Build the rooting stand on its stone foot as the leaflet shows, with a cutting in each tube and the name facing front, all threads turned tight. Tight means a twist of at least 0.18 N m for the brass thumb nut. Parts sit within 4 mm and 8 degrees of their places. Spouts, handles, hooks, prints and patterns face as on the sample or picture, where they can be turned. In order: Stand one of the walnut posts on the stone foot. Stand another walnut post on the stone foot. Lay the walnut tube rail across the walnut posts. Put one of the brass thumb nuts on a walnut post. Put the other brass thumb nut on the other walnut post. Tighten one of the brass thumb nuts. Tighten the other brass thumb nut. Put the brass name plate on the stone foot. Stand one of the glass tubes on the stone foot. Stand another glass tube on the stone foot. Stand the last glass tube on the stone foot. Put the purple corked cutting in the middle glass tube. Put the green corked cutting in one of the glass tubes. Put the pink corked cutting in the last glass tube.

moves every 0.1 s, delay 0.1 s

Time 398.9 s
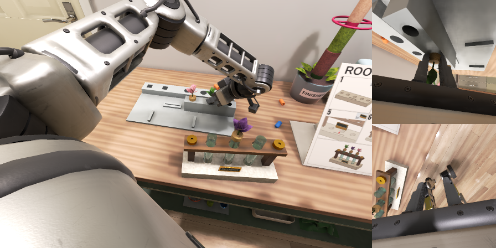C549 R578565271500600500551500414036e612504208 L520603370453573549428500431021e484526336 E540549

L500479500
L500471500
L500468499
L499472498500495500500
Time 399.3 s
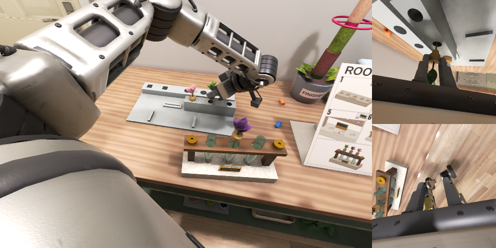C549 R578565271500600500551500414036e612504208 L520595370454573550427501431020e482521337 E540549

L498479495500488500500
L496482490500478501500
L494481485500470501500
L493481478500466500500
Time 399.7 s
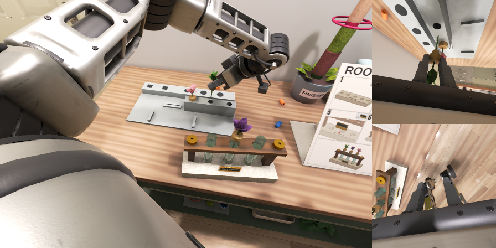C549 R578565271500600500551500414036e612504208 L519584367445573540442500419020e483517336 E540549

L492483474500464500500e508497496
L493486471500463500500e506494496
L494487470500463500500e501493498
L494488470500464500500e496490500
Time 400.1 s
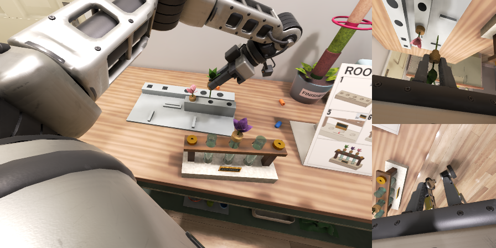C549 R578565271500600500551500414036e612504208 L516577356432573505492500400020e487516334 E540549

L495488470500463500500e490489502
L496488469500463500500
L496489469499463500500
L497489470499463500500
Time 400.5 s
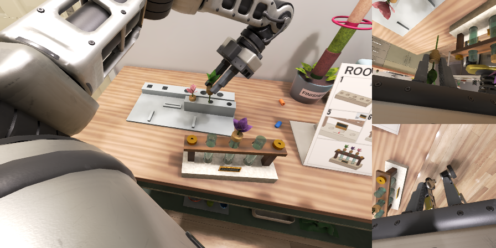C549 R578565271500600500551500414036e612504208 L514571343440574469547501412020e482512335 E540549

L498489471500463500500
L500489471500463500500
L500489472500463500500
L500489473500463500500
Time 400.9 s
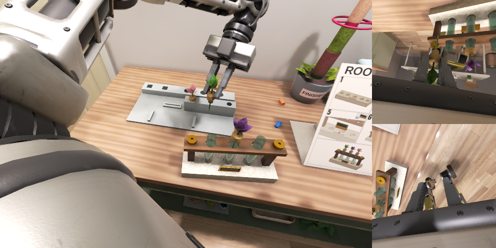C549 R578565271500600500551500414036e612504208 L513567330466573441587500451020e466509338 E540549

L500489474500463500500
L500491476499463500500
L501493478500463500500
L501496482500463500500e448515489
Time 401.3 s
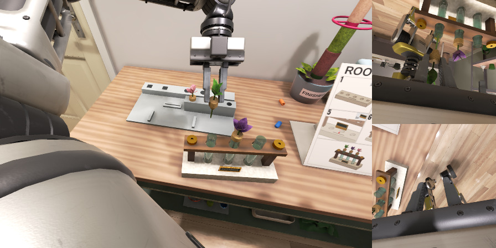C549 R578565271500600500551500414036e612504208 L513562318503573432600501505020e443507337 E540549

L502499485500464500500
L502504490500465500500
L502508493500467500500e463521485
L502511496500475500500
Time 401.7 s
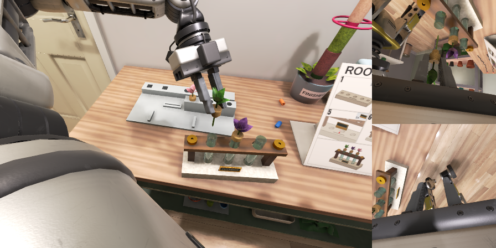C549 R578565271500600500551500414036e612504208 L514561311539574444582500557020e422513331 E540549

L501513499499484500500
L500517500
L500521500500498500500e500511501
L500521500e502510502
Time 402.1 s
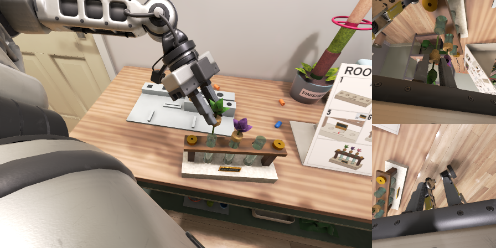C549 R578565271500600500551500414036e612504208 L515569310552573456564500577020e414521328 E540549

L500517501e503504502
L499510500
hold
L500500500
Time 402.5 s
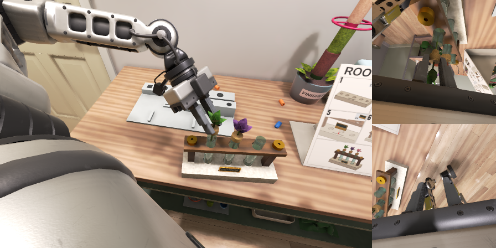C549 R578565271500600500551500414036e612504208 L514575310553573457563500577020e415523328 E540549

hold
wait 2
L500504500
L501508500
L501510500
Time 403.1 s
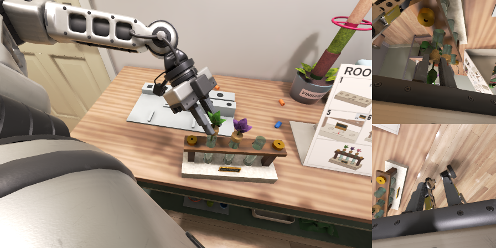C549 R578565271500600500551500414036e612504208 L515576310553573457564500577020e415523328 E540549

L501510500
L500510500
L500510500
L500510500
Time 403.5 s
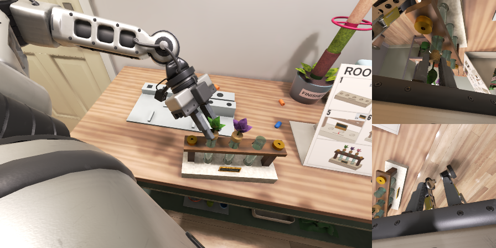C549 R578565271500600500551500414036e612504208 L515580310553573457564500577020e416524329 E540549

L499511500
L499509500e502505501
hold
hold
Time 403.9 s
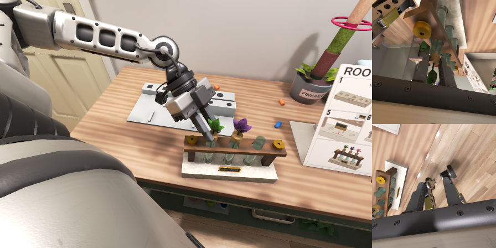C549 R578565271500600500551500414036e612504208 L515582311553573457563500577020e416524329 E540549

hold
L499504499
L499501499501501501520
hold
L500501500500500501500
